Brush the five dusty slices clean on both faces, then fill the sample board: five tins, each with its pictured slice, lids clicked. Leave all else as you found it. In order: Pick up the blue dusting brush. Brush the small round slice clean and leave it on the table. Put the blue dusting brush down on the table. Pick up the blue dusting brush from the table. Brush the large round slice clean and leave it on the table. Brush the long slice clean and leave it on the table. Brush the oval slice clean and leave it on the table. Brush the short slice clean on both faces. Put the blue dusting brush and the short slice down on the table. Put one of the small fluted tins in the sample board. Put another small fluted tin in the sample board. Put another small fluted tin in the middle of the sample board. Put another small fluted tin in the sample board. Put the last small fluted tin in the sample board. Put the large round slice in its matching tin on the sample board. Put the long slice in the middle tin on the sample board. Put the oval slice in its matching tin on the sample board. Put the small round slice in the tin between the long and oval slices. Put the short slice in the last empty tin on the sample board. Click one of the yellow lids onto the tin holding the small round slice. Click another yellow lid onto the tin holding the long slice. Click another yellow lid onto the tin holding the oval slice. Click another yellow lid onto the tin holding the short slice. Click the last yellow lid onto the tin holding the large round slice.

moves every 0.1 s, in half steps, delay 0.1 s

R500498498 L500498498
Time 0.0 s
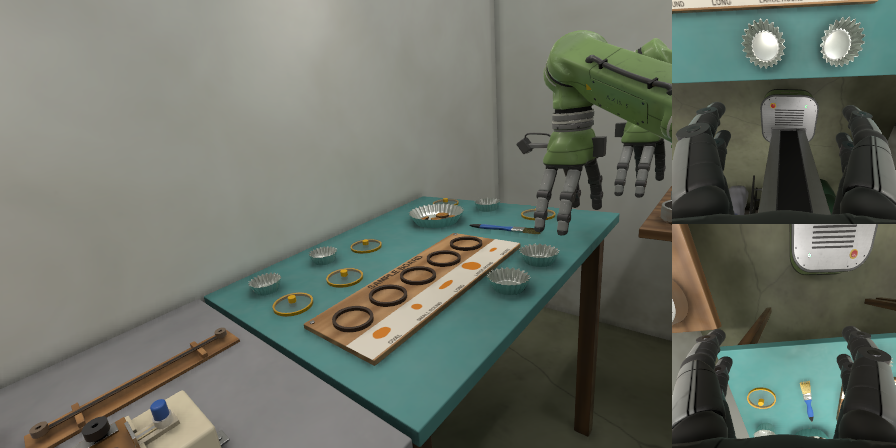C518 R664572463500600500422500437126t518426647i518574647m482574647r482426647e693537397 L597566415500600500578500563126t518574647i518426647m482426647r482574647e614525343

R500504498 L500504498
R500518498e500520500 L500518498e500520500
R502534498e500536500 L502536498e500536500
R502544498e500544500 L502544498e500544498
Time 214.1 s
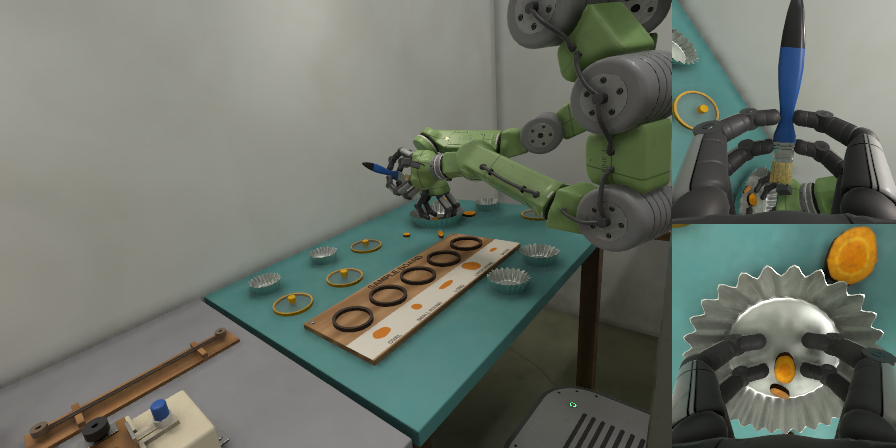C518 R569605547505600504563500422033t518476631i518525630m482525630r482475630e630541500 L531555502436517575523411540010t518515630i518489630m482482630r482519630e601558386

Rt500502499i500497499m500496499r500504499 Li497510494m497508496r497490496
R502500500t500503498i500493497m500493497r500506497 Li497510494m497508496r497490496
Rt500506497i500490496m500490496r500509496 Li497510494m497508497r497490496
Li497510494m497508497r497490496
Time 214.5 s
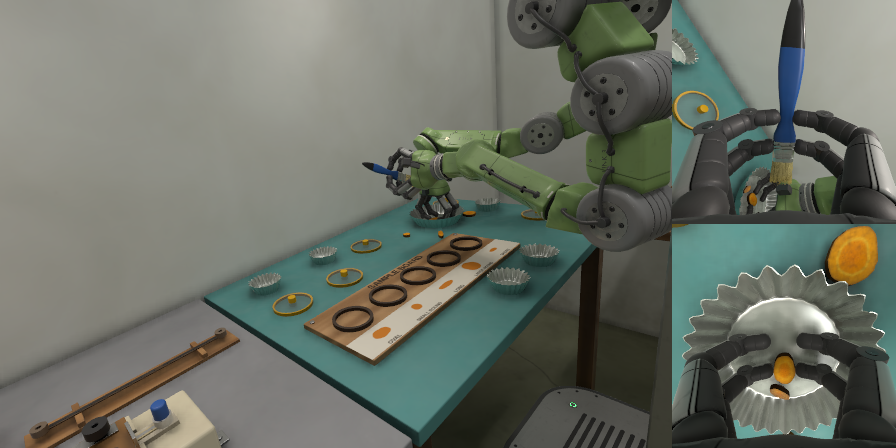C518 R569606547505600504563500422023t518480630i518519629m482519630r482481629e630541500 L531555502436517575523411540010t518515630i518489630m482482630r482519630e601558386

Rt500504499i500494498m500491497r500509497 Li497510494m497508496r497490495
Li497510494m497508496r497490496
Li497510494m497508496r497490496
Rm500492496r500509496 Li497510494m497508496r497490496
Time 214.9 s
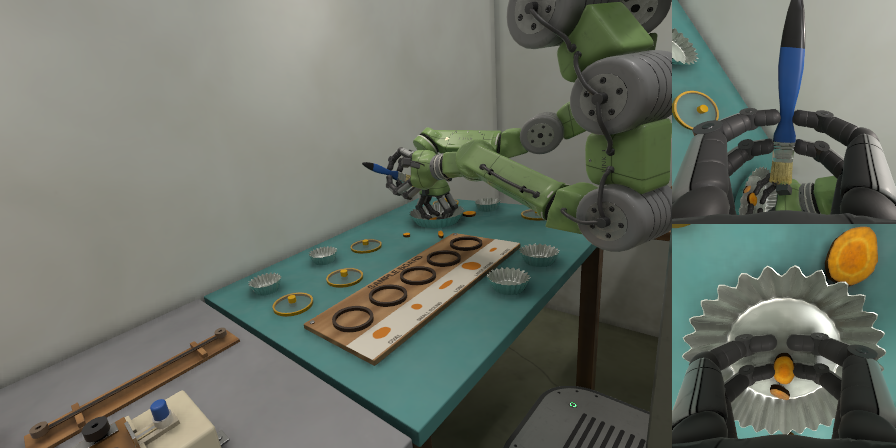C518 R569606547505600504563500422007t518487628i518510626m482517630r482482630e630541500 L531555502436517575523411540010t518515630i518489630m482482630r482519630e601558386

R500490498 Li497510494m497508496r497490496
R500478498 Li497510494m497508496r497490496
R502458500 Li497510494m497508497r497490496
R502440496498500502500 Li497510494m497508496r497490495
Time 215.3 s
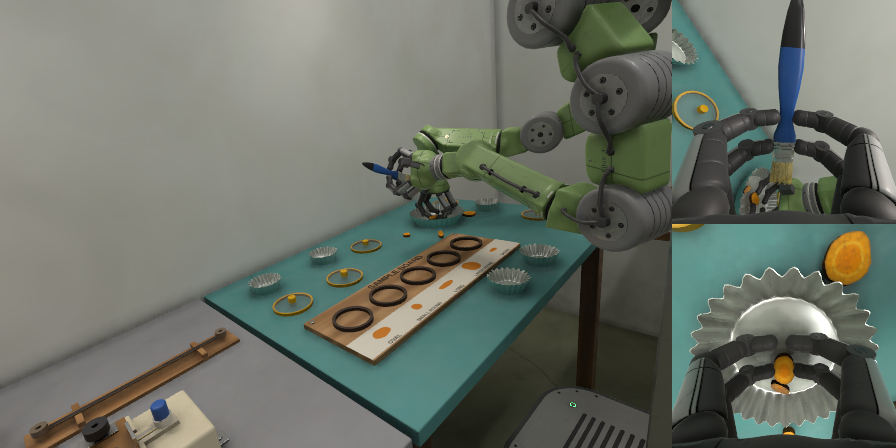C518 R569603547505600504563500422007t518487628i518510626m482517630r482482630e630541500 L531555502436517575523411540010t518515630i518489630m482482630r482519630e601558386

R506430484494502506500e512474494 Li497510494m497508496r497490495e500502500
R512428470492502510500 Li497510494m497508496r497490496
R519430454488504516500 Li497510494m497508496r497490496
R521432444484504520500 L508500502498500500500i497510494m497508496r497490496
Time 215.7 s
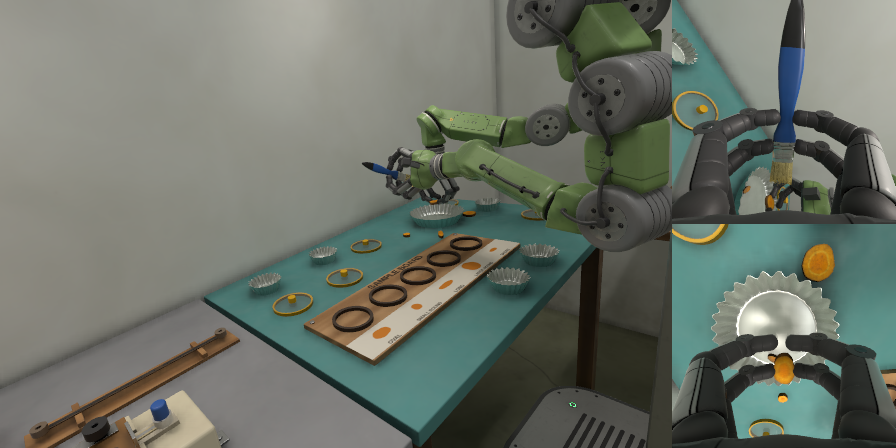C518 R571589543499600500562501422007t518487628i518510626m482517630r482482630e633537499 L531555502436517575523411539010t518515630i518489630m482482630r482519630e601558386

R523432438480506522500 L534502522496498498500i497510494m497508497r497490496
R521436442482506520500 L561502545492496496500i497510494m497508497r497490496
R514460462488502514500 L577502555492494494500i497510494m497508497r497490496
R506484486 L581502557492494494500i497510494m496508496r497490496
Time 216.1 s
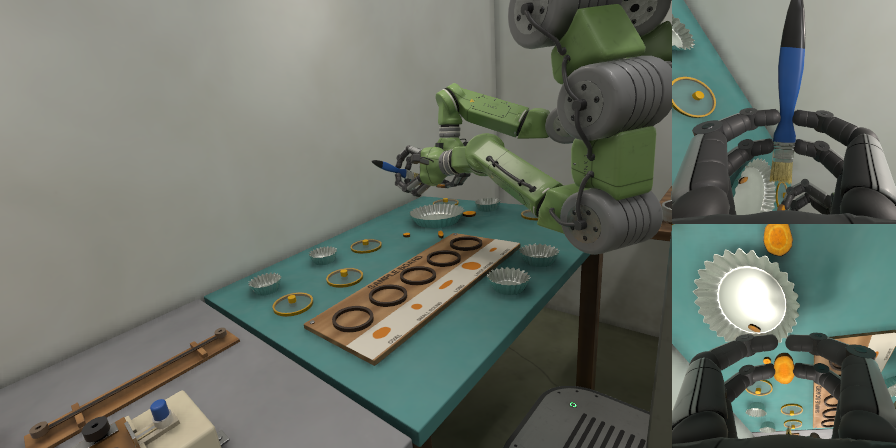C518 R574575530484598489559501419007t518487628i518510626m482517630r482482630e642536493 L539555508435521573521412543010t518515630i518489630m482482630r482519630e596559388

L579502557490494494500i497510494m496508496r497490496
L573502553490496494500i497510494m496508496r497490496
L548502533494498496500i497510494m496508496r497490496
L520500510i497510494m496508496r497490496
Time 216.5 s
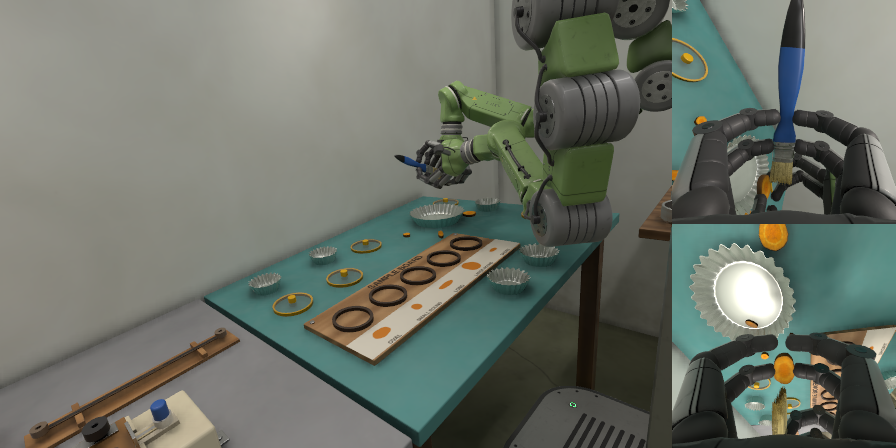C518 R574575530483598488559500419007t518487628i518510626m482517630r482482630e643536493 L555556520433528569515414549010t518515630i518489630m482482630r482519630e589562402

Li497510494m496508497r497490496
Li497510494m496508497r497490496
Li497510494m496508497r497490496
Li497510494m496508496r497490496
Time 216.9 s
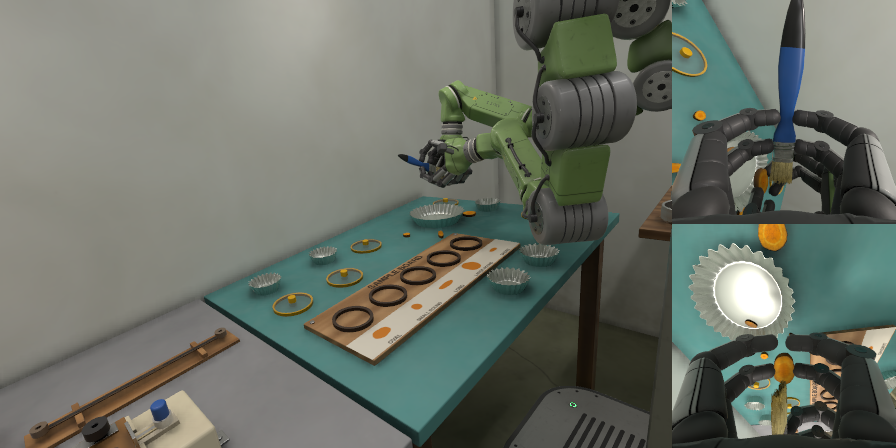C518 R575574530483598488559500419007t518487628i518510626m482517630r482482630e643536493 L556556520434528569515414549010t518515630i518489630m482482630r482519630e589562404

R500500500 Li497510494m496508496r497490496
Li497510494m496508496r497490496
R500500498 L500498498i497510494m496508496r497490496
Li497510494m496508496r497490496
Li497510494m496508496r496490496
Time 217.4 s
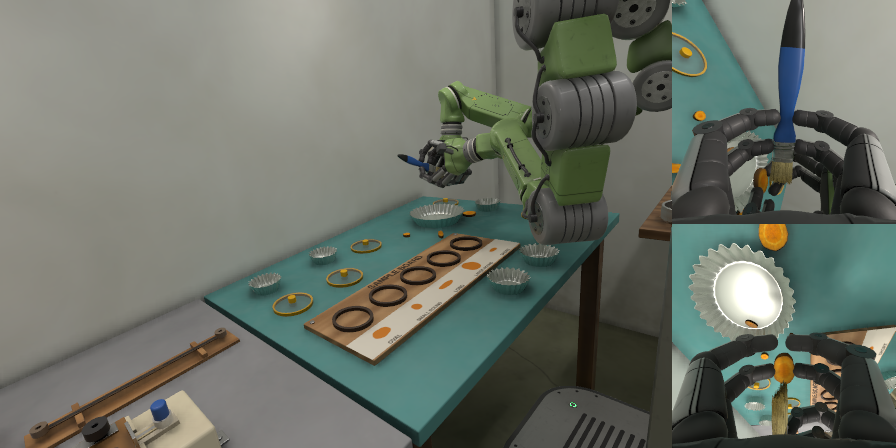C518 R574575530483598487559500419007t518487628i518510626m482517630r482482630e643536493 L555556520434528569515414549010t518515630i518489630m482482630r482519630e589562404

Li497510494m496508497r496490496
Li497510494m496508497r496490496
Li497510494m496508497r496490496
Li497510494m496508496r496490495
Li497510494m496508496r496490495
Li497510494m496508496r496490496
L498502496506502504500i497510494m496508496r496490496
L496504492518508512500i497510494m496508496r496490496
L494506488528514520500i497510494m496508496r496490496
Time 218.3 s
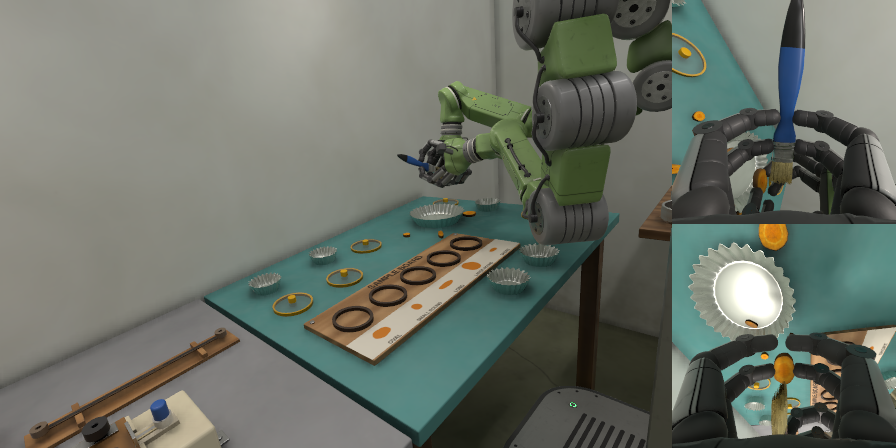C518 R574575530483598487559500419007t518487628i518510626m482517630r482482630e643536493 L555556520434527570516414548010t518515630i518489630m482482630r482519630e589562403

L494508486532518522500i497510494m496508497r496490496
L502510490524516518500i497510494m496508497r496490496
L514512502512510510500i497510494m496508497r496490496
L522510512i497510494m496508496r496490495
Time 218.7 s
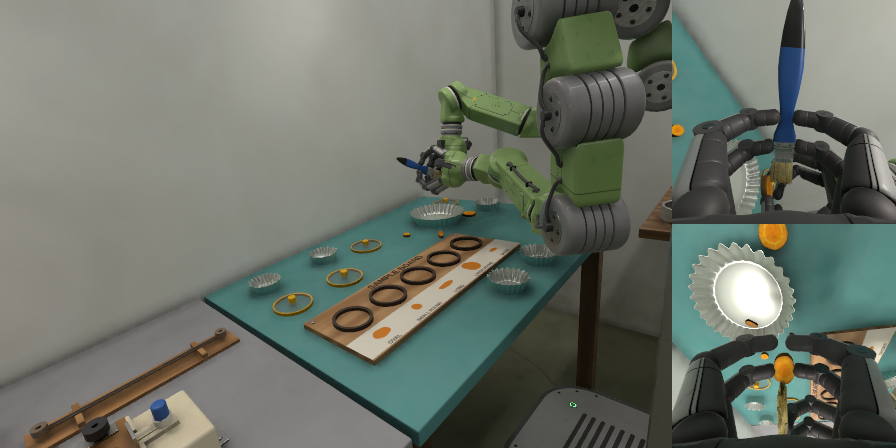C518 R574575530483598488559500419007t518487628i518510626m482517630r482482630e643536493 L554557518440504580532410529010t518515630i518489630m482482630r482519630e589562392

L524510516502500502500i497510494m496508496r496490496
L516506510i497510494m496508496r496490496
L498500496i497510494m496508496r496490496
L484494486i497510494m496508497r496490496
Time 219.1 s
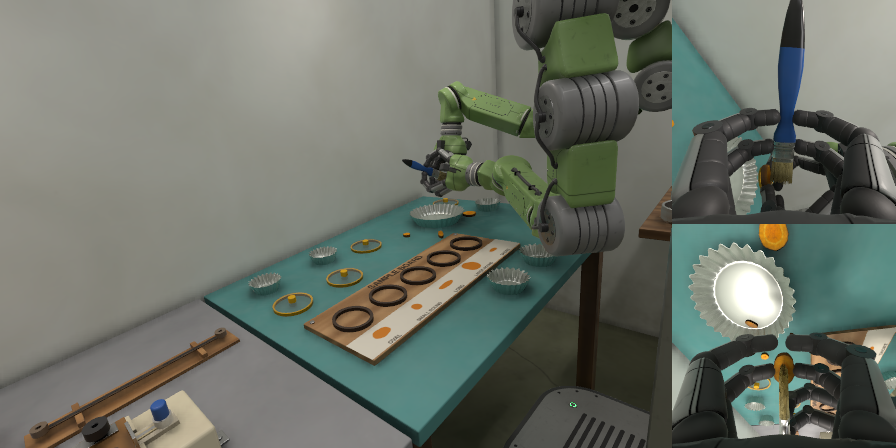C518 R574575530483598487559500419007t518487628i518510626m482517630r482482630e643536493 L558559521441501580535410527010t518515630i518489630m482482630r482519630e589562394

L478490480i497510494m496508496r496490495
L484494486i497510494m496508496r496490495
L504500500i497510494m496508496r496490495
L518504512i497510494m496508497r496490496
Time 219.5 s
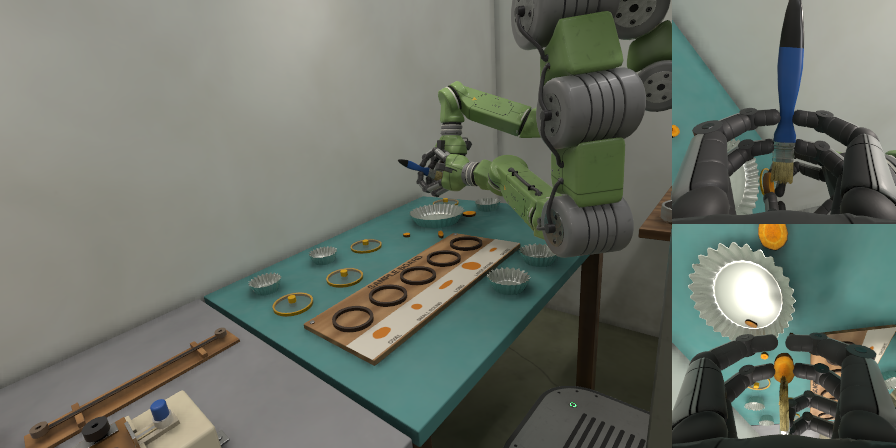C518 R574575530483598488559500419007t518487628i518510626m482517630r482482630e643536493 L554558518441501580534410526010t518515630i518489630m482482630r482519630e589562391

L524506516i497510494m496508497r496490496
L516504510i497510494m496508497r496490496
L500498496i497510494m496508497r496490496
L486494486i497510494m496508497r496490496
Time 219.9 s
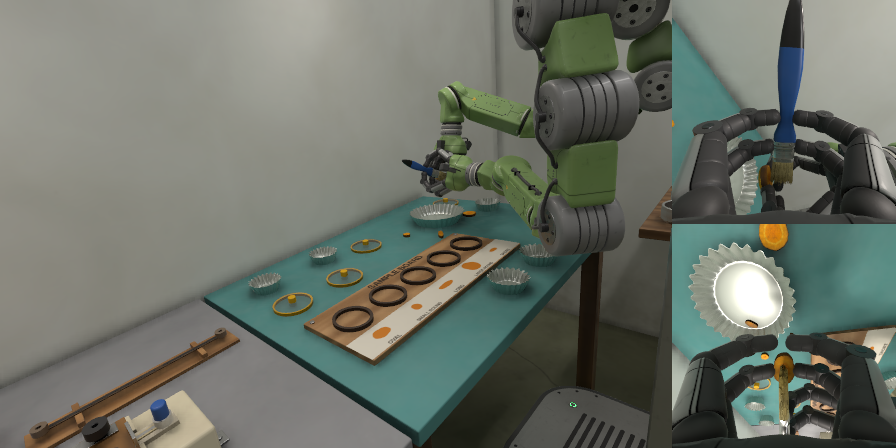C518 R574575530483598487559500419007t518487628i518510626m482517630r482482630e643536493 L558559521440501580534410527010t518515630i518489630m482482630r482519630e589562394

L478492482i497510494m496508497r496490496
L484494486i497510494m496508496r496490495
L504500500i497510494m496508496r496490495
L518504512i497510494m496508496r496490495
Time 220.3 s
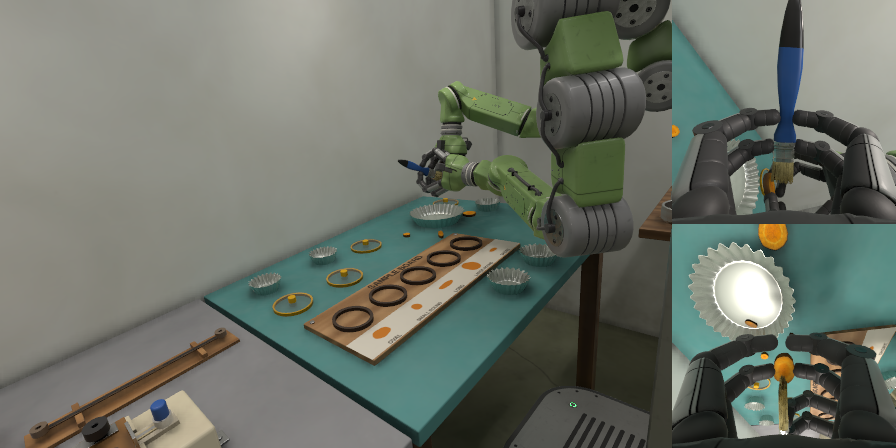C518 R574575530483598488559500419007t518487628i518510626m482517630r482482630e643536493 L554558518441501580534410526010t518515630i518489630m482482630r482519630e589562391

L524506516i497510494m496508496r496490495
L516504510i497510494m496508497r496490496
L500498496i497510494m496508497r496490496
L486492486i497510494m496508497r496490496
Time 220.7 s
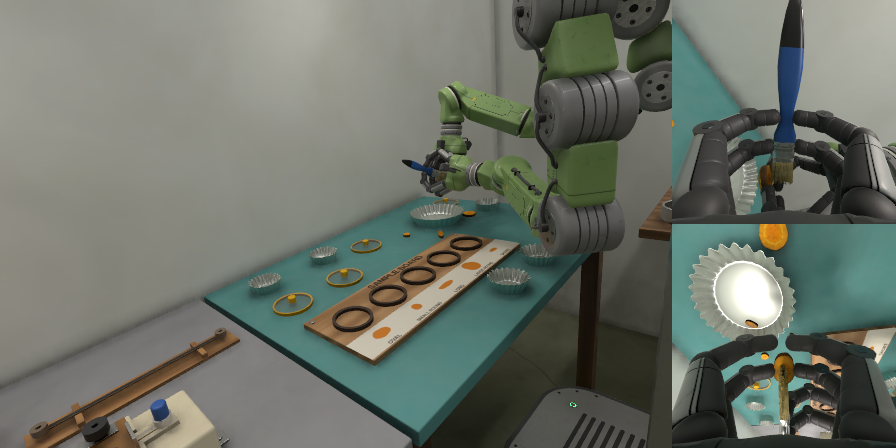C518 R574575530483598488559500419007t518487628i518510626m482517630r482482630e643536493 L558560521440501580534410527010t518515630i518489630m482482630r482519630e589562394

L478490480i497510494m496508496r496490495
Li497510494m496508496r496490495
L504500500i497510494m496508496r496490495
L518506512i497510494m496508496r496490495
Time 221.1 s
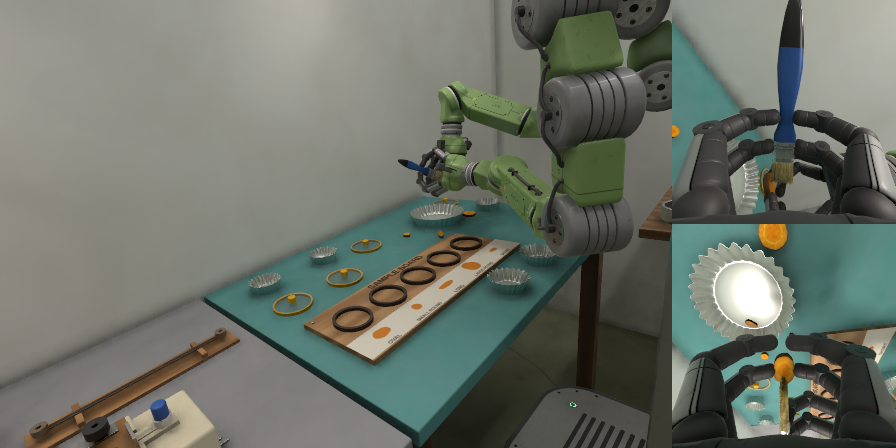C518 R574575530483598488559500419007t518487628i518510626m482517630r482482630e643536493 L555558518441501580534410527010t518515630i518489630m482482630r482519630e589562391

L524508516i497510494m496508496r496490495
Li497510494m496508497r496490496
R502498498 L498498496i497510494m496508497r496490496
L484492486i497510494m496508497r496490496
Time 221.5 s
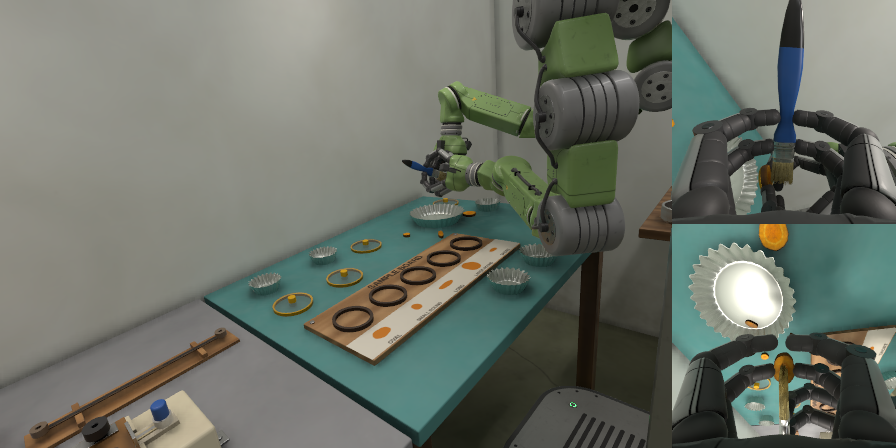C518 R574575530483598487559500419007t518487628i518510626m482517630r482482630e643536493 L558560521440501580534410527010t518515630i518489630m482482630r482519630e589562394

L480490482i497510494m496508496r496490495
L486494486500500500500i497510494m496508496r496490496
L504500500i497510494m496508496r496490496
L518504512i497510494m496508496r496490495
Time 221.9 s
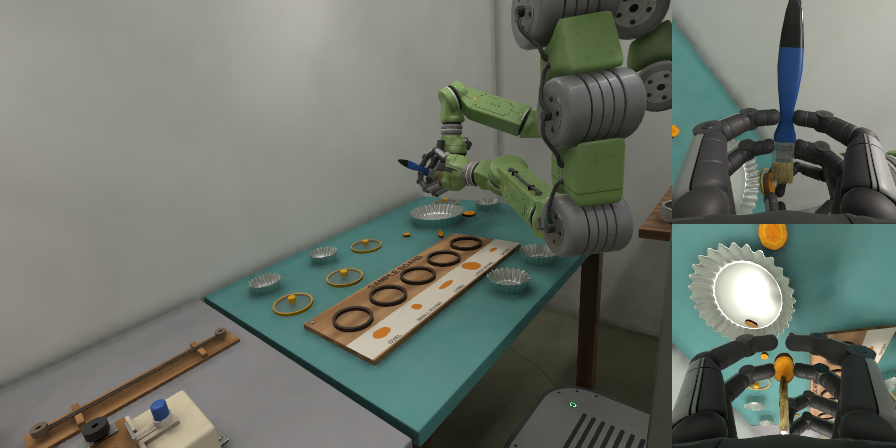C518 R574575530483598488559500419007t518487628i518510626m482517630r482482630e643536493 L555558518441501580534410526010t518515630i518489630m482482630r482519630e589562391

L524508516i497510494m496508496r496490495
L516504510i497510494m496508496r496490495
L498498496i497510494m496508497r496490496
L486492486i497510494m496508497r496490496
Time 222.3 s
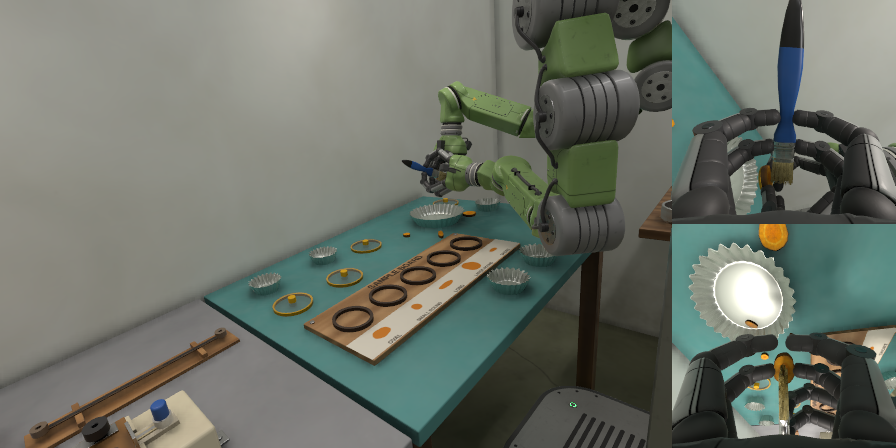C518 R574575530483598487559500419007t518487628i518510626m482517630r482482630e643536493 L558560521440501580534410527010t518515630i518489630m482482630r482519630e589562394

L480492480i497510494m496508497r496490496
L482490486494496496500i497510494m496508496r496490496
L492488498482488488500i497510494m496508496r496490496
L502484508474484482500i497510494m496508496r496490496
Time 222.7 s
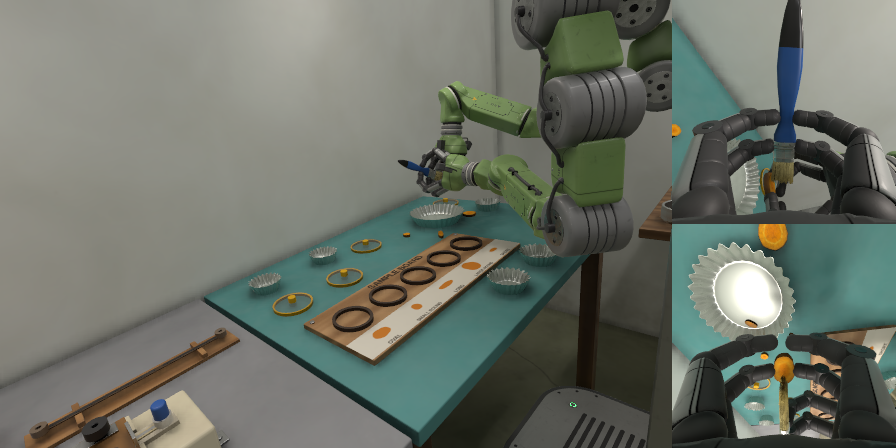C518 R574575530483598488559500419007t518487628i518510626m482517630r482482630e643536493 L554558518440503580533410528010t518515630i518489630m482482630r482519630e589562391

L508486512470482478500i497510494m496508496r496490496
L508488510474486480500i497510494m496508496r496490496
L506492504484492490500i497510494m496508496r496490495
Li497510494m496508496r496490495
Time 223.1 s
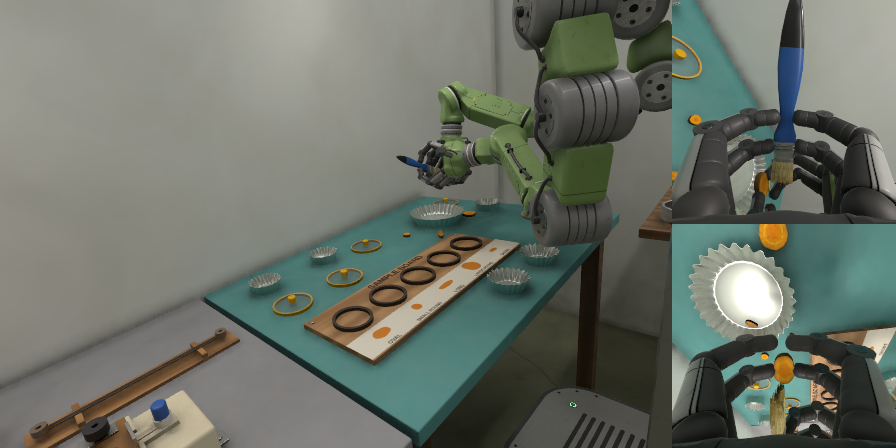C518 R574575530483598487559500419007t518487628i518510626m482517630r482482630e643536493 L555556520433526570516413547010t518515630i518489630m482482630r482519630e589561402

L500498498500500500500i497510494m496508496r496490496
Li497510494m496508496r496490496
Li497510494m496508496r496490496
Li497510494m496508496r496490496
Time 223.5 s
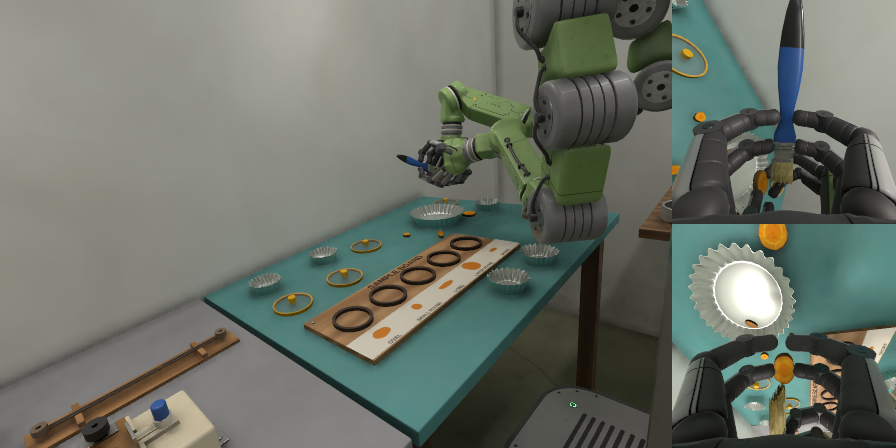C518 R574575530483598488559500419007t518487628i518510626m482517630r482482630e643536493 L555556520433528569515414550010t518515630i518489630m482482630r482519630e589561404

Li497510494m496508496r496490496
Li496510494m496508496r496490496
Li496510494m496508496r496490496
Li496510494m496508496r496490496
L502500498502500502500i496510494m496508496r496490496
L500502494512506508500i496510494m496508496r496490496
L496506490522514516500i496510494m496508496r496490496
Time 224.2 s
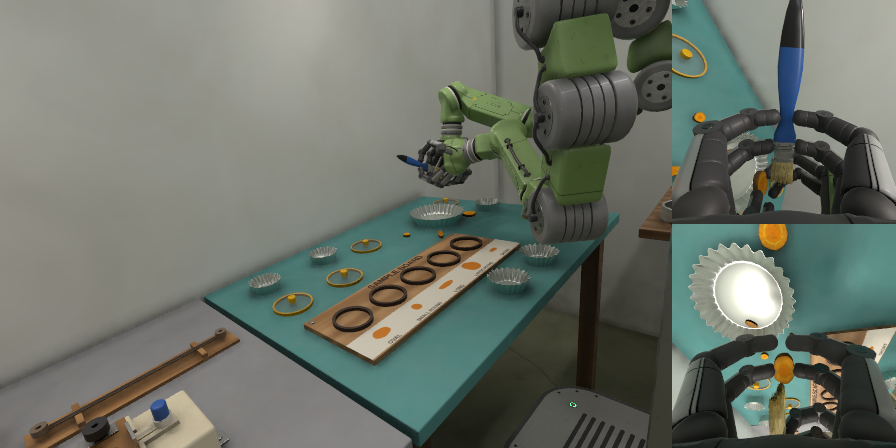C518 R574575530483598488559500419007t518487628i518510626m482517630r482482630e643536493 L555556520433527569516414548010t518515630i518489630m482482630r482519630e589561404

L496508486530518522500i496510494m496508496r496490496
L498510486530518522500i496510494m496508496r496490496
L508512496520512514500i496510494m496508496r496490496
L518512508508506506500i496510494m496508496r496490496
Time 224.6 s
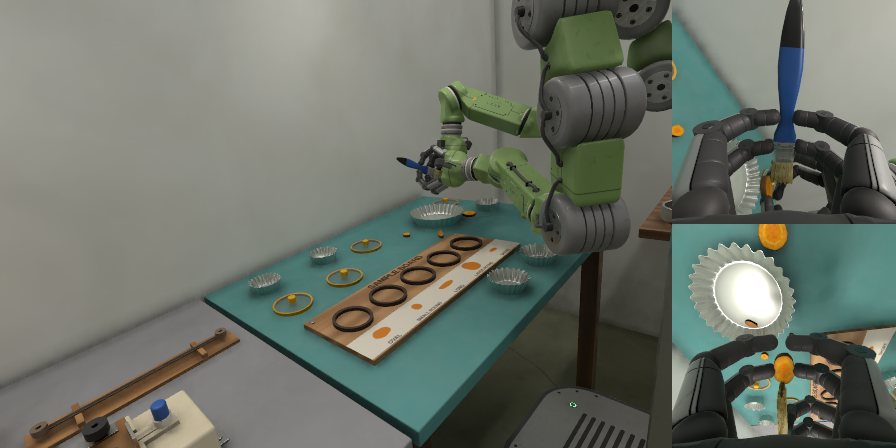C518 R574575530483598488559500419007t518487628i518510626m482517630r482482630e643536493 L554558518440504580533410529010t518515630i518489630m482482630r482519630e589562393

L524510514i496510494m496508496r496490496
L522510514i496510494m496508496r496490496
L508504502i496510494m496508496r496490496
L490496488i496510494m496508497r496490496
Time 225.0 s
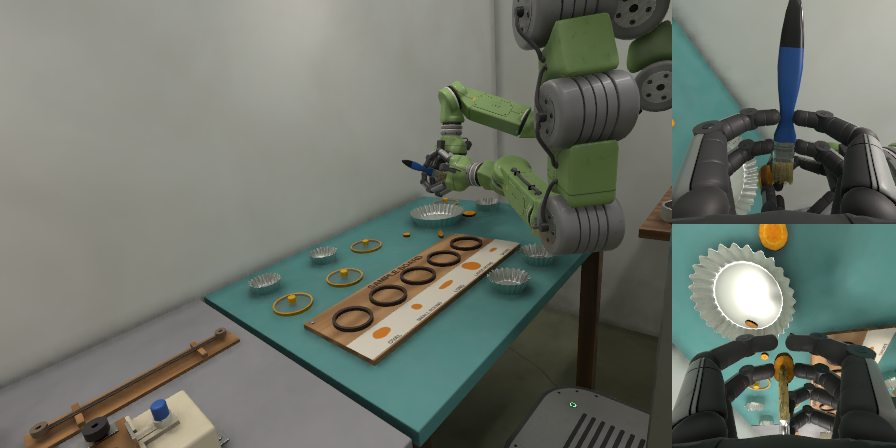C518 R574575530483598487559500419007t518487628i518510626m482517630r482482630e643536493 L558560521441501580534410527010t518515630i518489630m482482630r482519630e589562394

L480492482i496510494m496508497r496490496
L480492482i496510494m496508497r496490496
L494498494i496510494m496508496r496490495
L512504506i496510494m496508496r496490495
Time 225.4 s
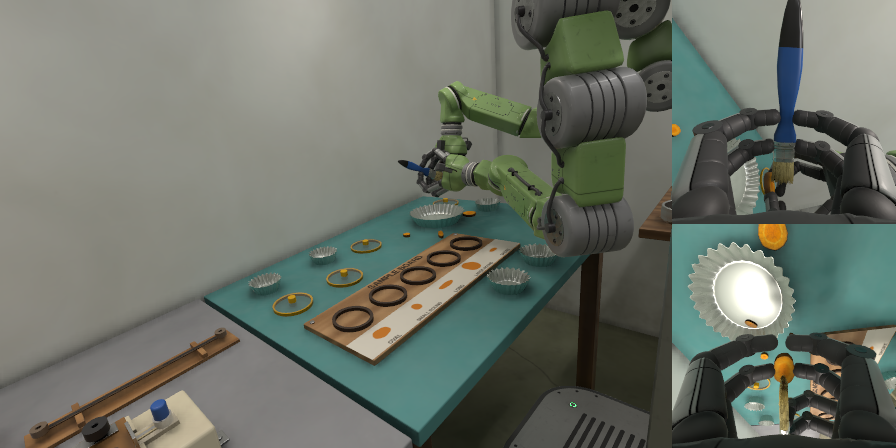C518 R574575530483598488559500419007t518487628i518510626m482517630r482482630e643536493 L554559518441502581534410527010t518515630i518489630m482483630r482519630e589562391

L522506514i496510494m496508496r496490495
L522506514i496510494m496508496r496490495
L508502504i496510494m496508497r496490496
L492496490i496510494m496508497r496490496
